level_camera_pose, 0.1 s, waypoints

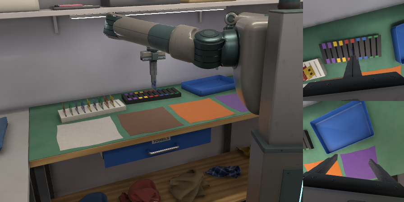R 416 375 1532, 0 100 0, 100 0 -4, 128. L -5 431 1514, -1 100 0, 95 1 31, 0. Base. Camera 534, -1 34 94, 100 4 0
R604594633500600500600500496128 L499608629499600500595501531000 B500500500

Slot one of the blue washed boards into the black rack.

L506608633500600500594500533000
